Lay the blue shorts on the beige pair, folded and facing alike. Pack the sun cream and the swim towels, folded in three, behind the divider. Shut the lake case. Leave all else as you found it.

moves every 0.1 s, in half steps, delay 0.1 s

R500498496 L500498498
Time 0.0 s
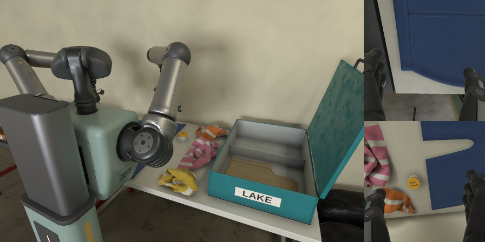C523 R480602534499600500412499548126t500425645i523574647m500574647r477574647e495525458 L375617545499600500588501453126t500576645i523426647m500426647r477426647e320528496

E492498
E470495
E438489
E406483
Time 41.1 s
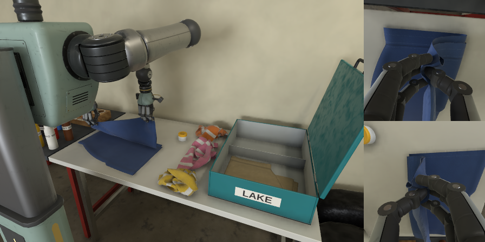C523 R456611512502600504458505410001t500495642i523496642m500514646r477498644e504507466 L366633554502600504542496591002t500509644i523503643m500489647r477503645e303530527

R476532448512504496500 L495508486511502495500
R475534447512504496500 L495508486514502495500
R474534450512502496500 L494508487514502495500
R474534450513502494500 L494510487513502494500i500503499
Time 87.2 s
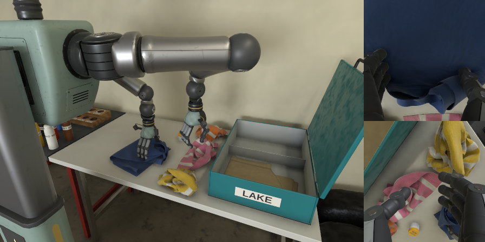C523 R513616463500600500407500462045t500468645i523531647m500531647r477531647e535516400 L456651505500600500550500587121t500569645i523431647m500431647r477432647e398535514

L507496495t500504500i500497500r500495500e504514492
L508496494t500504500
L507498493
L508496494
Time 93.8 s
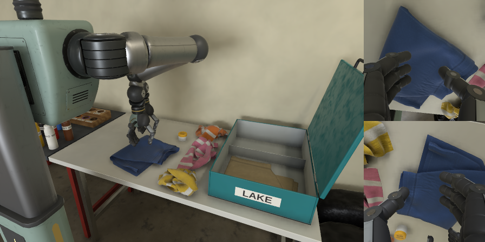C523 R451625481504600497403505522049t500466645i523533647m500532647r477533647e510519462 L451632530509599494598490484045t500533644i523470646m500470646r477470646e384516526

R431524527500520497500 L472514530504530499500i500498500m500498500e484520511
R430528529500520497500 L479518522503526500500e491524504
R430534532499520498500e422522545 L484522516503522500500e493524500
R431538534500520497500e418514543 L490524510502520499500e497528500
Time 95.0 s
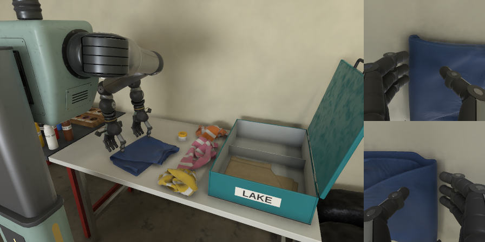C523 R416645499509599494418511556049t500466645i523533647m500532647r477533647e468535483 L442645540509599494582489444049t500534645i523467646m500467646r477468646e378528529

R500498497
hold
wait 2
L500498497
R503498498 L501498494
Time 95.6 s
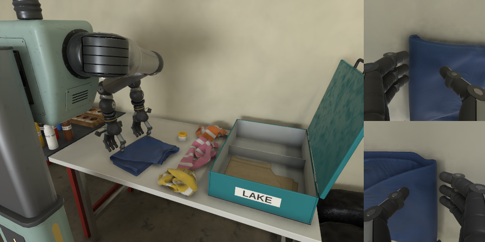C523 R416645499509599494418511556049t500466645i523533647m500532647r477533647e467535483 L442645539509599494583490444049t500534645i523467646m500467646r477468646e378528529

hold
hold
hold
R499506498 L497506500
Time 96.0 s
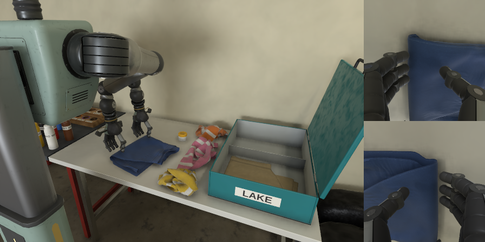C523 R416645499509599494418511556049t500466645i523533647m500532647r477533647e468535483 L443645539509599494583490444049t500534645i523467646m500467646r477468646e378528529

R500514500 L497514500
R500522500 L496522501
R500526500 L496524501
R500526500 L496524501
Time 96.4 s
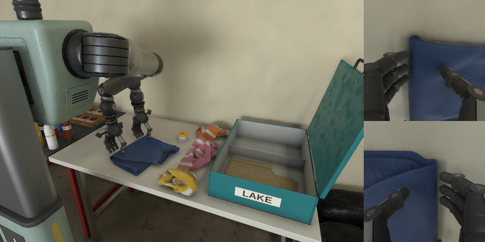C523 R416648500509599494418511556049t500466645i523533647m500532647r477533647e467537483 L442648539509599494583490444049t500534645i523467646m500467646r477468646e378530528

R503522500 L496522501
R502518499 L496520501
R502514499 L497514500
hold
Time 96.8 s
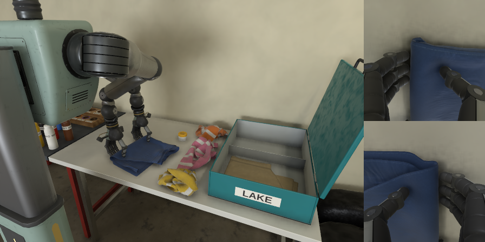C523 R417653500509599494418511556049t500466645i523533647m500532647r477533647e466541482 L441654540509599494583490444049t500535645i523467646m500467646r477468646e379534527

R499502498
hold
hold
hold
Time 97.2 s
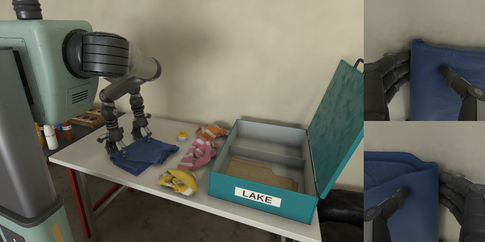C523 R417654500509599494418511555049t500465645i523532647m500532647r477533647e465541482 L441654540509599494582489444050t500535645i523467646m500467646r477468646e379535527

Lr500499500
R502500499t500502500i500498500m500498500r500498500 L499502498t500499500i500502500m500501500r500501500
R503500498t500505500i500494500m500495500r500495500 L500502497t500495500i500505500m500505500r500504500
R504500495 L502502496
R504500495t500505500i500494500m500495500r500495500 L504502495i500505500m500505500r500504500
R505500497t500505500i500494500m500495500r500495500 L504502495t500495500i500505500m500504500r500504500
R505500497t500505500i500494500m500495500r500495500 L503502493i500505500m500504500r500504500
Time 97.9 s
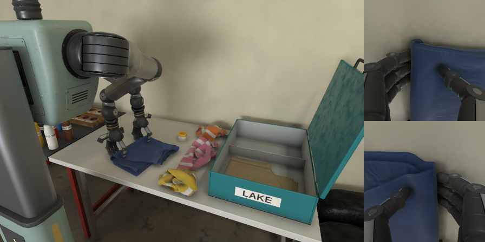C523 R417654500509599494418511556042t500469645i523527647m500528647r477529647e466541482 L442654540509599494582489444043t500532645i523472646m500472646r477471646e380535526

R505500494t500505500i500494500m500495500r500495500 L503502493t500495500i500505500m500504500r500504500
R505502494t500506500i500494500m500495500r500495500 L504502495501500502500i500505500m500504500r500504500
R504502495t500506500i500494500m500495500r500495500 L504502495t500495500i500505500m500505500r500504500
R504502495t500506500i500494500m500494500r500494500 L504502495i500505500r500504500
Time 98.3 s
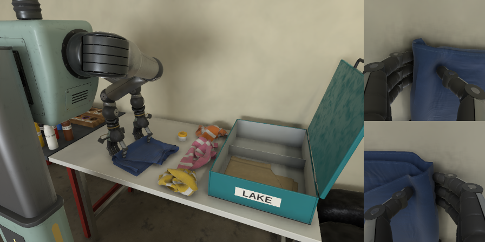C523 R418654499509599494418511556033t500473645i523521647m500523647r477524647e467541482 L443654539509599494582489444036t500529645i523476647m500475646r477475646e380535526

R507502495t500501500i500493500m500494500r500494500 L505504494t500495500i500505500m500505500r500504500
R507502495i500493499m500494499r500494499 L505504494i500506500m500505500r500504500
R507504495i500492499m500493499r500493499 L505504494t500496500i500506500m500505500r500504500
R507504493i500492499m500493499r500493499 L504504495t500496500i500506500m500505500r500504500
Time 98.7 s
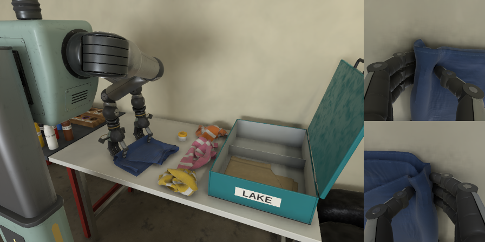C523 R419654499509599494418511555028t500473646i523516648m500519647r477520647e468541482 L444654539509599494582489444027t500525645i523481647m500480647r477479646e381535526

R507504493i500493499 L504504495t500496500i500506499m500505500r500505500
R508504494i500493499m500494499r500494499 L505504494i500507499m500505500r500505500
R508504494i500493499m500494499r500494499 L505504494t500496501m500506500r500505500
R507504493i500493499 L505504494i500506500m500506500r500505500
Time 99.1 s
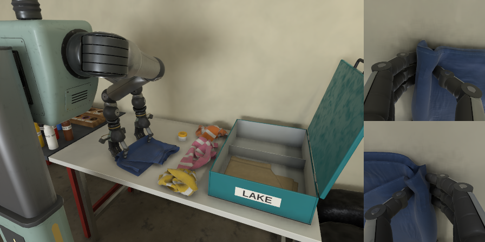C523 R420654498509599494418511556025t500472646i523510647m500515647r477516647e469541482 L444654538509599494582489444020t500522644i523486647m500484647r477482647e382535525

R507504493i500493499m500494500r500494500 L504504492t500501500i500506499m500507499r500506499
Ri500493499 Li500507499m500508499r500506499
Rm500494499r500494499 Li500507499m500508499r500507500
R502502496m500493499r500493499 L502504496i500507499m500507499r500506500
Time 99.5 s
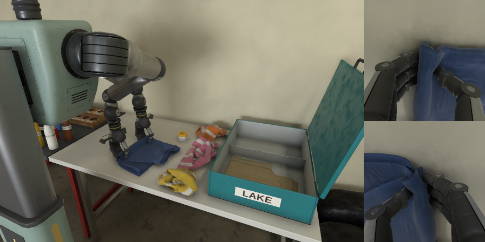C523 R421654497509599494418511555022t500472646i523505647m500512647r477513647e470541481 L445654538509599494582490444018t500523645i523489647m500488648r477486647e383535525

R502500496t500502499m500493499r500493499 L502502496t500500501i500507499m500508499r500506499
Rr500494499 Lt500499500i500507499m500508499r500508499
Rm500493499r500493499 Lt500499500i500507499m500508499
R502502496t500502499 Lm500508498r500507499
